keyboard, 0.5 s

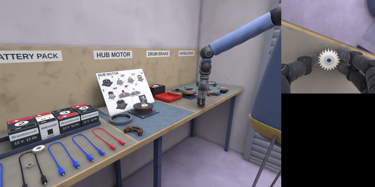R 449 358 1072, -1 100 0, -51 0 -86, 36, tips 0 -30 176, 15 29 178, -15 28 178. Base. Camera 386, 0 25 97, 100 2 0

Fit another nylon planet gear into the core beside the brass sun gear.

> a58 r57 s11 q12 x14
